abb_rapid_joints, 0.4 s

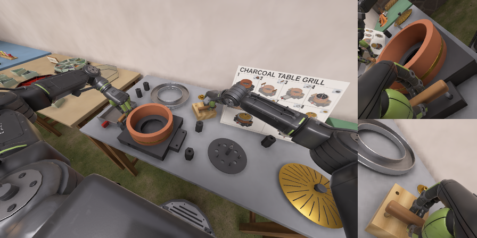R joints 81 13 -88 76 57 -46 36, 604 73 78, 14 12 -98, 79 59 18, 13, tips 15 32 124, 23 60 125, 7 60 125, -10 43 56, -22 42 51. L joints 86 79 -95 72 138 -90 -103, 385 450 82, 0 -16 -99, 2 99 -16, 11, tips 16 -34 123, 25 -61 124, 8 -61 124, -10 -43 56, -22 -42 51. Torso joints 402. Base. Head 23 48. Camera 93 31 519, 62 26 -74, 39 -92 0
T_ROB_R: MoveAbsJ [81.3,13.4,-87.9,75.6,56.6,-46.2,36.0], vmax, fine, tool0;
T_ROB_R: g_MoveTo 13.0;
T_ROB_R: Set_thumb [15.3,31.9,123.9];
T_ROB_R: Set_index [23.3,59.8,125.3];
T_ROB_R: Set_middle [6.5,60.0,124.9];
T_ROB_R: Set_ring [-10.4,42.5,55.9];
T_ROB_R: Set_little [-21.9,41.7,50.6];
T_ROB_L: MoveAbsJ [86.0,79.4,-95.2,72.3,137.8,-89.6,-102.6], vmax, fine, tool0;
T_ROB_L: g_MoveTo 11.3;
T_ROB_L: Set_thumb [16.0,-34.3,123.3];
T_ROB_L: Set_index [24.6,-60.6,124.4];
T_ROB_L: Set_middle [8.0,-60.7,123.9];
T_ROB_L: Set_ring [-9.9,-43.1,55.7];
T_ROB_L: Set_little [-21.8,-41.8,50.8];
Set_torso [401.9];
Set_base [0.0,0.0,0.0];
Set_head [22.7,48.1];

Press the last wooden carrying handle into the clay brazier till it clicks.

T_ROB_R: MoveAbsJ [81.4,13.4,-87.8,75.7,56.7,-46.3,36.1], vmax, fine, tool0;
T_ROB_R: g_MoveTo 0.0;
T_ROB_R: Set_thumb [17.3,50.0,117.8];
T_ROB_R: Set_index [21.8,50.5,122.2];
T_ROB_R: Set_middle [6.0,51.9,121.7];
T_ROB_R: Set_ring [-10.6,42.8,55.8];
T_ROB_R: Set_little [-21.5,41.7,50.5];
T_ROB_L: MoveAbsJ [85.6,79.3,-95.3,72.4,137.5,-89.8,-102.6], vmax, fine, tool0;
T_ROB_L: g_MoveTo 0.0;
T_ROB_L: Set_thumb [20.6,-75.2,100.4];
T_ROB_L: Set_index [19.7,-39.3,115.3];
T_ROB_L: Set_middle [4.9,-40.2,114.0];
T_ROB_L: Set_ring [-10.0,-43.3,55.6];
T_ROB_L: Set_little [-21.3,-41.6,51.3];
Set_base [0.0,0.2,0.0];
Set_head [22.6,48.1];
